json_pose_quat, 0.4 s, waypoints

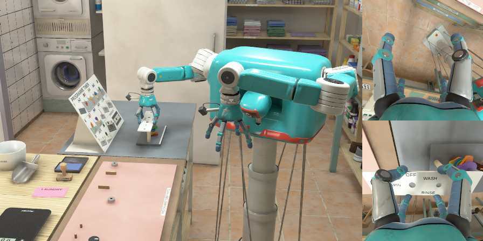R 9 -566 152, -5 -2 -100, -94 34 3, 78, tips 0 -46 123, 46 0 123, 0 45 123, -45 0 123. L 418 24 330, 0 0 -100, 0 -100 0, 126, tips 0 73 123, 73 0 123, 0 -73 123, -73 0 123. Base. Camera 1643 571 902, -81 -47 -35, -51 86 0
{"right": {"position": [0.009, -0.566, 0.152], "rotation": [0.026, 0.573, -0.819, -0.003], "gripper": 0.078, "thumb": [0.000, -0.046, 0.123], "index": [0.046, 0.000, 0.123], "middle": [0.000, 0.045, 0.123], "ring": [-0.045, 0.000, 0.123]}, "left": {"position": [0.418, 0.024, 0.330], "rotation": [0.000, -1.000, 0.000, 0.001], "gripper": 0.126, "thumb": [0.000, 0.073, 0.123], "index": [0.073, 0.000, 0.123], "middle": [0.000, -0.073, 0.123], "ring": [-0.073, 0.000, 0.123]}, "base": [0.000, 0.000, 0.000]}

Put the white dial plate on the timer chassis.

{"right": {"position": [-0.133, -0.619, 0.160], "rotation": [0.001, 0.573, -0.820, 0.003], "gripper": 0.063, "thumb": [0.000, -0.022, 0.117], "index": [0.008, 0.000, 0.112], "middle": [0.000, 0.008, 0.111], "ring": [-0.008, 0.000, 0.111]}, "left": {"position": [0.418, 0.024, 0.329]}}
